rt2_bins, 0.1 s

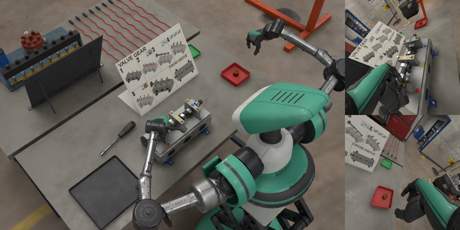R 472 -399 251, 0 0 -100, 97 -25 0, 23, tips 15 21 125, 15 73 125, 6 44 74, -10 40 66, -21 39 59. L 419 196 154, -1 0 -100, -71 70 1, 7, tips 17 -31 106, 18 -63 108, 6 -43 74, -10 -40 65, -22 -40 58. Base. Camera -263 698 1404, 47 -38 -80, -65 -76 -2

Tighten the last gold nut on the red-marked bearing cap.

0 128 128 128 128 128 128 195 128 128 128 128 128 128 128 128 128 128 128 128 128 128 128 127 128 128 128 130 166 236 128 128 128 128 128 128 128 128 128 128 128 128 128 128 128 128 128 128
